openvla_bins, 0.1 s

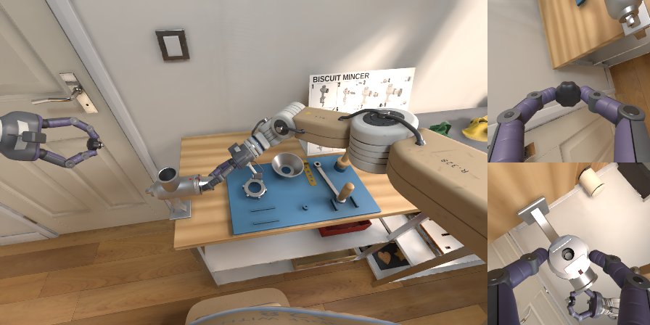R -102 57 549, -79 61 1, 13 18 -97, 49, tips 0 -33 145, 0 33 146. L -369 -44 472, 41 5 91, -8 100 -2, 23, tips 0 19 145, 0 -20 146. Base. Head -9 49. Camera 582, 0 -66 -75

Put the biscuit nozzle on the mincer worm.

133 126 128 128 128 128 118 128 126 128 128 130 128 128 128 128 128 128 128 16 128 128 128 128 128 128 128 128 128 128 128
